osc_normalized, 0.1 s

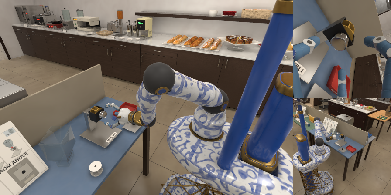R 536 184 198, 96 11 -26, 23 -83 50, 88, tips 0 -52 147, 45 26 147, -45 26 147. Base. Camera -39 641 761, 49 -69 -54, -81 -58 0

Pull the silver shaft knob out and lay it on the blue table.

[0.021, 0.005, -0.006, 0.000, 0.000, 0.000, -0.22, 0.000, 0.010, 0.000, 0.000, 0.000, 0.000, 0.006, -0.002, 0.000, 0.000, 0.000, 0.000]
